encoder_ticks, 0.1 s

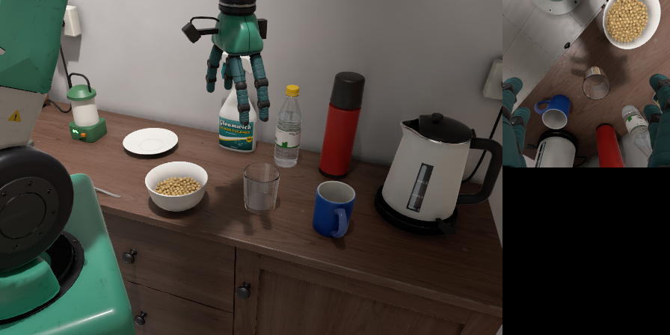R joints -32 20 107 0 52 -58, 427 226 288, 0 0 -100, 0 100 0, 126, tips 18 -74 147, 18 74 147, -18 74 147, -18 -74 147. Torso joints 854. Camera 139 -381 579, 40 74 -54, 89 -45 4
1689,2280,3271,2048,2641,1383,126,18,-74,147,18,74,147,-18,74,147,-18,-74,147,854

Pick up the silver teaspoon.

1688,2278,3267,2048,2646,1384,126,18,-74,147,18,74,147,-18,74,147,-18,-74,147,828
